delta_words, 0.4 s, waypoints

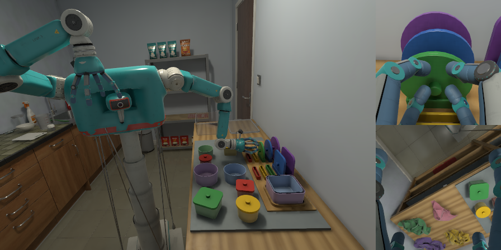R -308 99 607, 0 100 0, 99 0 15, 126, tips 0 -73 123, 72 0 123, 0 72 123, -72 0 123. L 363 535 1009, 99 14 -3, 8 -70 -71, 28, tips 0 20 122, 20 0 123, 0 -21 123, -20 0 122. Base. Camera 1485, -3 34 94, 100 9 0

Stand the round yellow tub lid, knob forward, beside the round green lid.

R right 0t500500500 L left 48 up 105 near 3 tipaway 0 close 1t500500500i501500500m500501500r499500500 B500500500
